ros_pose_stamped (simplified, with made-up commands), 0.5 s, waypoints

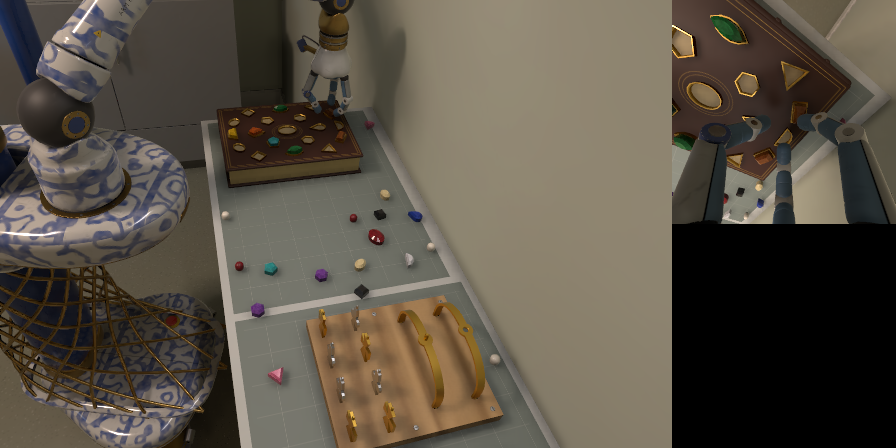R 491 329 92, 0 0 -100, 92 40 0, 35, tips 0 -26 146, 23 13 146, -22 13 146. Base. Camera 545 -653 711, -1 70 -72, 99 8 7
pose: {position: {x: 0.4911, y: 0.3292, z: 0.0923}, orientation: {x: 0.549, y: 0.836, z: 0.002, w: 0.001}}
gripper: {position: 0.0354}
thumb: {thumb_x: 0.0000, thumb_y: -0.0257, thumb_z: 0.1463}
index: {index_x: 0.0229, index_y: 0.0130, index_z: 0.1463}
middle: {middle_x: -0.0217, middle_y: 0.0126, middle_z: 0.1465}
base: {forward: 0.0000, left: 0.0000, turn_left: 0.000}

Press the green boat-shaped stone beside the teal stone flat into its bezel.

pose: {position: {x: 0.4302, y: 0.2167, z: 0.0995}, orientation: {x: 0.303, y: 0.953, z: 0.002, w: -0.001}}
gripper: {position: 0.0367}
thumb: {thumb_x: 0.0000, thumb_y: -0.0261, thumb_z: 0.1462}
index: {index_x: 0.0234, index_y: 0.0132, index_z: 0.1466}
middle: {middle_x: -0.0225, middle_y: 0.0131, middle_z: 0.1465}
base: {forward: 0.0003, left: 0.0003, turn_left: 0.000}
